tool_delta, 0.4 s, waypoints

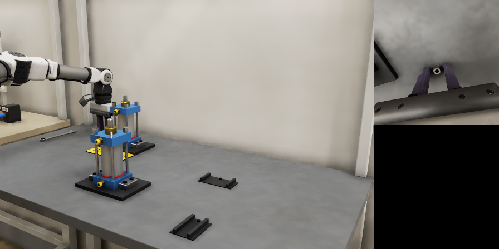R -330 416 1483, -1 100 -1, -78 0 62, 30. Base. Camera 430, 0 25 97, 100 0 0

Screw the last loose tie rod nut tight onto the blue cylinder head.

R499500499500500500470 B500500500
